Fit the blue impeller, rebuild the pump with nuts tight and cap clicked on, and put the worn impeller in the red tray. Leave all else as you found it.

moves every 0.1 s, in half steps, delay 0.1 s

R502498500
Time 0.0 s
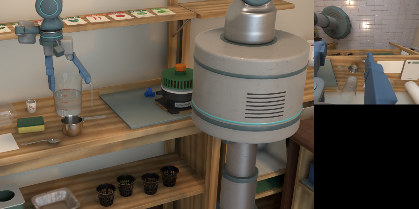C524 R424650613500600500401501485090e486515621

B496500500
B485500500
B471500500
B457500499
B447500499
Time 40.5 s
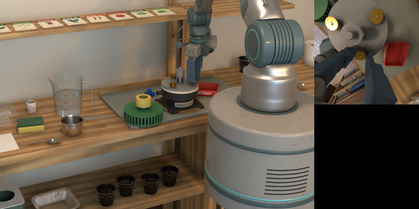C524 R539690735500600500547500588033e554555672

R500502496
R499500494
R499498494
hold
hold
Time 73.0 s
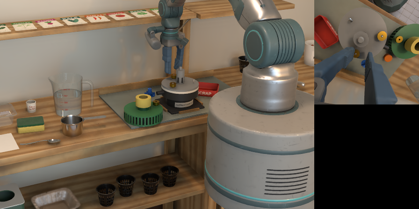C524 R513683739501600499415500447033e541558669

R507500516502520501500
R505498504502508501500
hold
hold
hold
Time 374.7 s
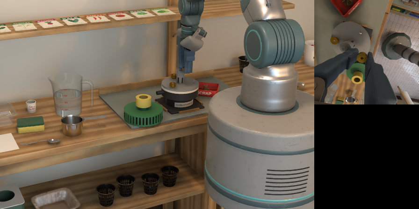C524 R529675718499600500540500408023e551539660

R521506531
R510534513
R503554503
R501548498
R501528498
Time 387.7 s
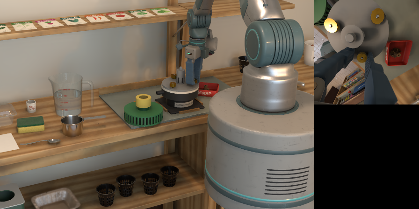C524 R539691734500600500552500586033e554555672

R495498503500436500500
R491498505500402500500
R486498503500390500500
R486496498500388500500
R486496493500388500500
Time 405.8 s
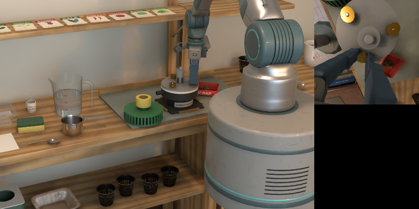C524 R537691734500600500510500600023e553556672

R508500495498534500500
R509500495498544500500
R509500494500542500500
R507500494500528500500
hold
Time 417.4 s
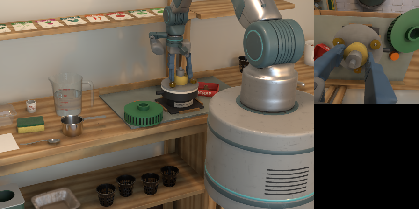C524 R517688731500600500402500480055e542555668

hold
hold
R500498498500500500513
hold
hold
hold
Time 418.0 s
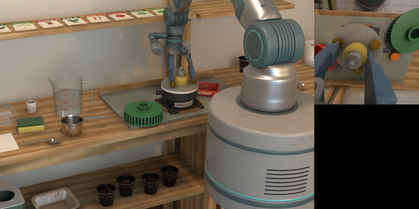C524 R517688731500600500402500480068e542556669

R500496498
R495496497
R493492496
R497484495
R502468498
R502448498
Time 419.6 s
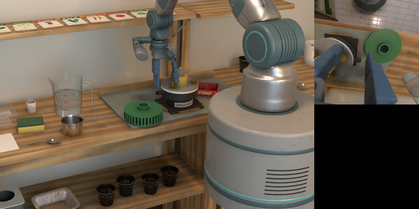C524 R500687708500600501405501468059e531547657

R438538460499486502500
R441532465501488503500
R454526471499492502500
R470516480499494502500
R485508489
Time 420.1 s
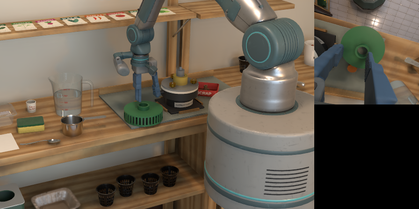C524 R484697698500600500409500458059e519555654

hold
hold
hold
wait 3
R504506497
R502516496501498498500
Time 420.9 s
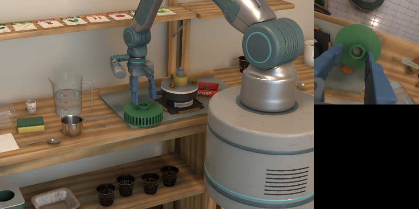C524 R482698697499600500410499456059e518556654

R501524498
R501524498
R503518499
R504510497
R506502501
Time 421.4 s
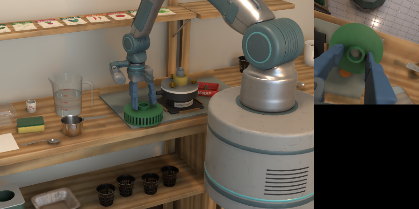C524 R482704697500600500410500456059e516561655

R508498502
R508498502
R506498501
hold
hold
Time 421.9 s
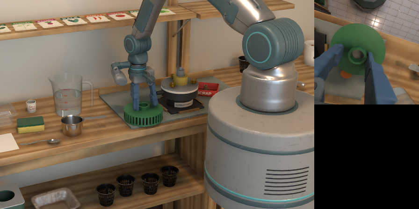C524 R483705697500600500410500456059e517561656

R502496496500500500476
hold
hold
hold
hold
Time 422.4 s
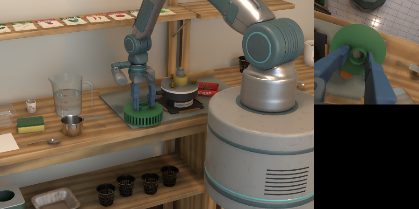C524 R483705697500600500410500456045e517561656

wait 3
R503488499
R503476499
R503454499
R501436498
R501422498
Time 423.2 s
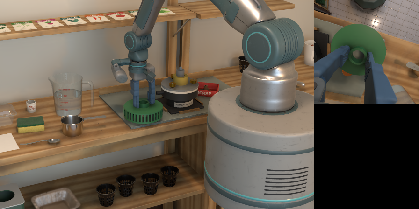C524 R483700697500600500410500456045e518558655

R504416497
R511414501
R520418505
R535428511
R548436515
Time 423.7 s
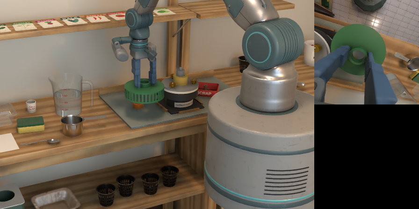C524 R484681697500600501410500456045e524543648

R560446519
R565452521
R567458527
R567460536
R562466551
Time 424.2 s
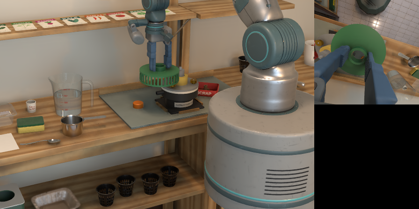C524 R499666703500600500410500456045e536534647

R554472562
R548478570
R543482571
R540484567
R535486560
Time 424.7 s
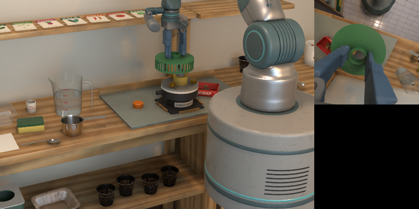C524 R513660720500600500410500456045e544535653

R525496544
R516510526
R508530511
R504546502
R501554498
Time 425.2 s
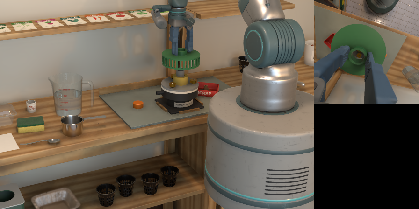C524 R519662730500600500410500456045e547540659

R502554496
R502540496
R501522498
R501506498
hold
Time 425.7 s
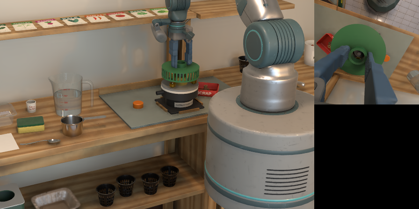C524 R518674730500600500410500456045e545546663

hold
hold
R504498497
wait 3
R501498498502500501500
R501500498
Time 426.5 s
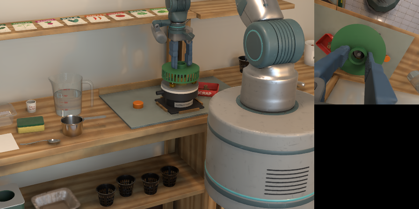C524 R519674730500600500410500456045e545547664

R504502497
R504506497
R504508497
R501506498
R501506498
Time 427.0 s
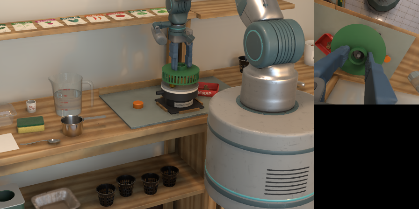C524 R519676730500600501410500456045e545547664

R501506498
R504508497
R503508499
R503508499
R501506498
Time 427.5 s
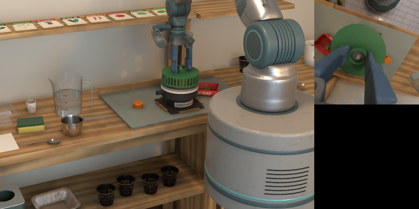C524 R519679730500600501410500456045e544549665

R502506496
R502506496
R503504499
hold
hold
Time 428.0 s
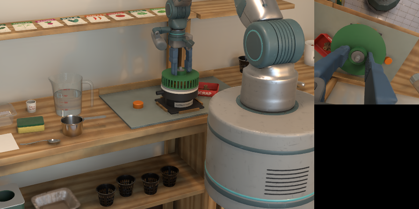C524 R518681730500600500410500456045e544550666

R502502496
hold
R501496498
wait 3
R504498497500500500514
hold
hold
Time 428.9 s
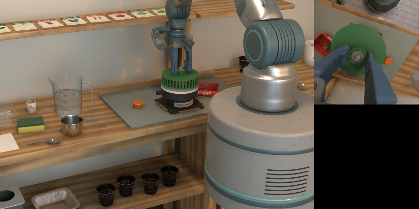C524 R518681730500600501410500456045e544550666

hold
hold
R497498496
R493500492
R493494492
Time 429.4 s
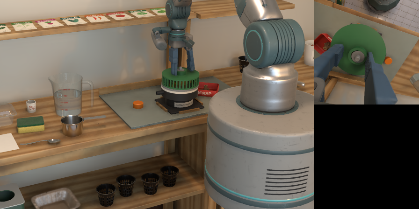C524 R518681730500600501410500456059e544550666

R496486494
R501468498
R501452498
R495454497
R483470494500500500496
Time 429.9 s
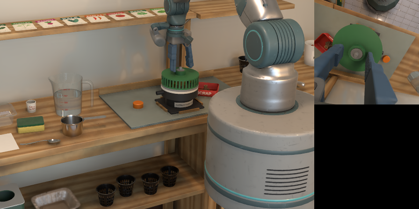C524 R517676729500600501410500456059e544547663

R462492492
R440508490
R424518487
R414518484
R411520482
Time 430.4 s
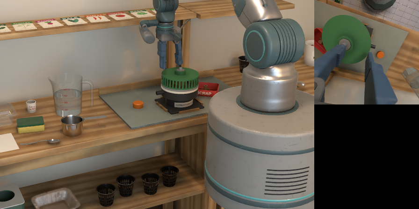C524 R505675728500600501410501456055e538549662

R411520482
R414524484
R422532486
R441546488
R462558492
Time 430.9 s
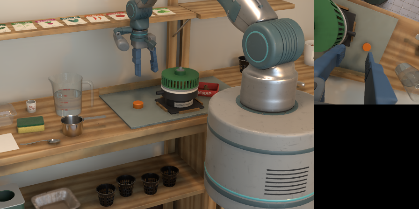C524 R482682724501600501410501456055e524559661

R482564495
R496566498
R504564497
R504562497
R501548498
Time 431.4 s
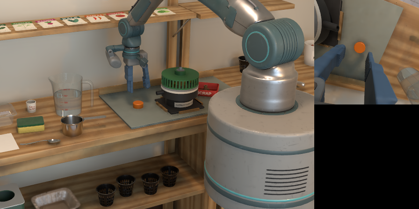C524 R476699723501600500410501456055e519573663

R501532498499502502500
R503512499
hold
hold
hold
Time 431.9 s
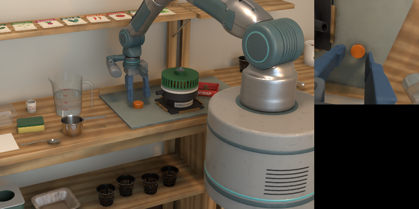C524 R476707723500600500410500456055e518579665

R501498498
hold
hold
hold
R504508497
R504518497
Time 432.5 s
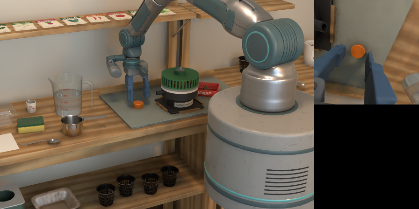C524 R476707723500600500410500456055e518579665

R503524499500498500500
R501522498
R501516498
R504510497
R504508497
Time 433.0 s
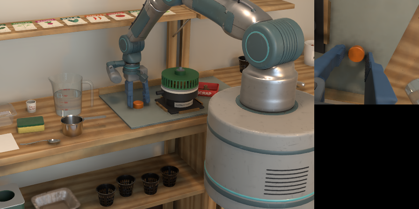C524 R476713723500600500410500456055e517584666

R504506497
R504502500
R508498502
R508496502
R508496502
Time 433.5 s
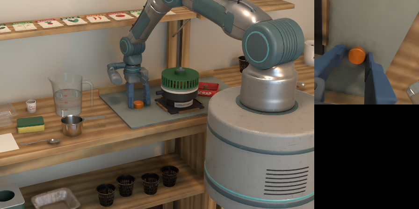C524 R477715723500600500410500456055e518585666

hold
hold
R501498498500500500476
hold
hold
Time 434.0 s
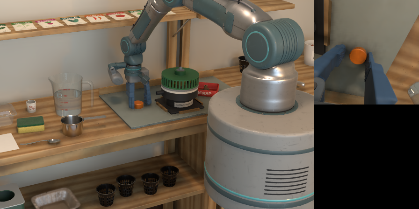C524 R477715724500600500410500456050e518585667

hold
hold
hold
R504488497
R504476497
R501452498
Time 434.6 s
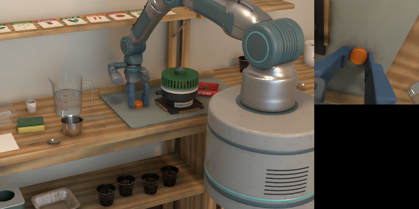C524 R477714724500600500410500456040e518585666

R501436498
R501422498
R505418498
R513414500
R525416503
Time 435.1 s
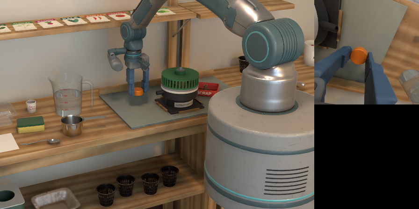C524 R477698724500600500410500456040e520572664

R548424506
R569432510
R587440514
R593448515
R596452514
